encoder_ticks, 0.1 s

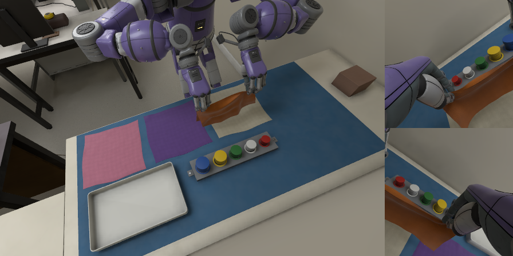R joints 113 59 -87 129 -132 78 -106, 500 -170 176, 8 0 -100, 100 -1 8, 0, tips 13 53 119, 22 55 125, 4 59 124, -13 55 122. L joints 100 25 -73 119 37 -101 79, 501 8 175, 8 0 -100, -100 0 -8, 0, tips 16 -47 122, 20 -60 126, 4 -60 123, -13 -55 122. Torso joints 411. Base. Camera 890 -310 674, -53 12 -84, 35 93 -9
3335,2721,1063,3517,547,2934,847,0,13,53,119,22,55,125,4,59,124,-13,55,122,3188,2338,1215,3402,2474,895,2949,0,16,-47,122,20,-60,126,4,-60,123,-13,-55,122,411,0,0,2048

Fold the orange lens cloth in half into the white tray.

3335,2721,1063,3517,547,2933,847,0,17,60,116,21,47,121,4,57,123,-13,55,122,3188,2337,1215,3402,2474,894,2949,0,17,-59,117,21,-47,122,4,-58,122,-13,-55,122,411,1,-23,2048
